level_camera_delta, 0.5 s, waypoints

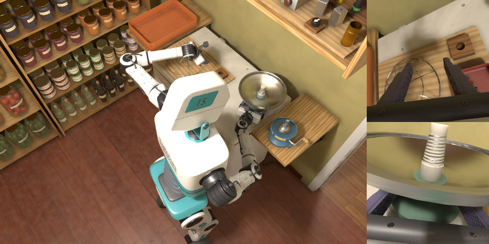R 406 1554 1113, 50 21 84, 86 -1 -51, 110. L 91 1413 1320, 35 76 54, 52 32 -79, 66. Base. Camera 1582, -2 85 53, 100 2 0

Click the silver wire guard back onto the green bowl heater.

R500509499498500502499 L403525559508444460500 B500500500
